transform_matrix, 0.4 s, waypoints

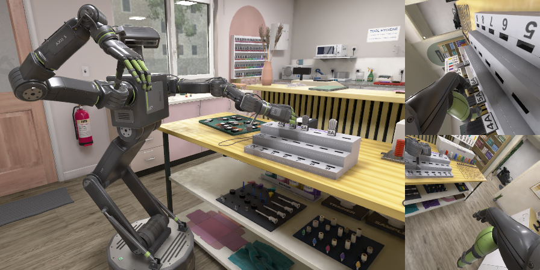R 290 -424 351, 0 0 -100, 100 0 0, 96, tips 15 -12 123, 21 106 124, 4 106 125, -13 107 122, -28 104 102. L 734 115 143, 41 80 -43, -89 45 -1, 23, tips 15 -20 124, 15 -74 126, 6 -43 73, -10 -40 64, -21 -39 58. Base. Camera 779 -1074 421, -36 89 -28, 93 37 -2
right matrix: 0.000 1.000 -0.002 0.290 1.000 0.000 0.002 -0.424 0.002 -0.002 -1.000 0.351; gripper: 0.096; thumb: 0.015 -0.012 0.123; index: 0.021 0.106 0.124; middle: 0.004 0.106 0.125; ring: -0.013 0.107 0.122; little: -0.028 0.104 0.102
left matrix: -0.186 -0.893 0.410 0.734 -0.391 0.450 0.803 0.115 -0.901 -0.011 -0.433 0.143; gripper: 0.023; thumb: 0.015 -0.020 0.124; index: 0.015 -0.074 0.126; middle: 0.006 -0.043 0.073; ring: -0.010 -0.040 0.064; little: -0.021 -0.039 0.058
base: 0.000 0.000 0.000

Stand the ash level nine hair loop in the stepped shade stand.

right matrix: 0.000 1.000 -0.002 0.289 1.000 0.000 0.002 -0.424 0.002 -0.002 -1.000 0.351
left matrix: -0.277 -0.892 0.357 0.683 -0.542 0.452 0.709 0.146 -0.794 0.003 -0.609 0.195; index: 0.015 -0.074 0.125; middle: 0.006 -0.043 0.074; ring: -0.010 -0.040 0.066; little: -0.022 -0.039 0.060
